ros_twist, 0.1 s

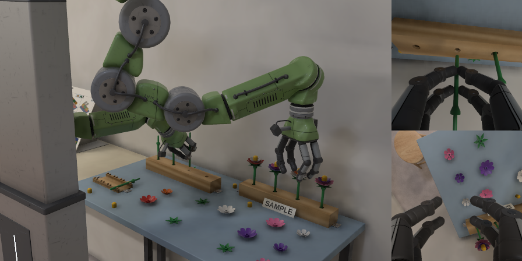R 360 -469 1015, 0 0 -100, 37 93 0, 43, tips 18 -30 147, 18 29 146, -18 29 146, -18 -29 146. L 537 47 899, 70 1 -72, -2 100 -1, 0, tips 18 7 146, 18 -6 146, -18 -11 147, -18 9 147. Base. Camera -666 -940 1453, 75 59 -29, 62 -78 1

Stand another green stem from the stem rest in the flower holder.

right_twist: {linear: {x: 0.000, y: 0.000, z: 0.000}, angular: {x: 0.00, y: 0.00, z: 0.00}}
right_gripper: {position: 0.043}
right_thumb: {thumb_x: 0.000, thumb_y: 0.000, thumb_z: 0.000}
right_index: {index_x: 0.000, index_y: 0.000, index_z: 0.000}
right_middle: {middle_x: 0.000, middle_y: 0.000, middle_z: 0.000}
right_ring: {ring_x: 0.000, ring_y: 0.000, ring_z: 0.000}
left_twist: {linear: {x: -0.007, y: 0.001, z: -0.048}, angular: {x: 0.00, y: 0.00, z: 0.00}}
left_gripper: {position: 0.000}
left_thumb: {thumb_x: 0.000, thumb_y: 0.000, thumb_z: 0.000}
left_index: {index_x: 0.000, index_y: 0.000, index_z: 0.000}
left_middle: {middle_x: 0.000, middle_y: 0.000, middle_z: 0.000}
left_ring: {ring_x: 0.000, ring_y: 0.000, ring_z: 0.000}
cmd_vel: {linear: {x: 0.000, y: 0.000}, angular: {z: 0.00}}
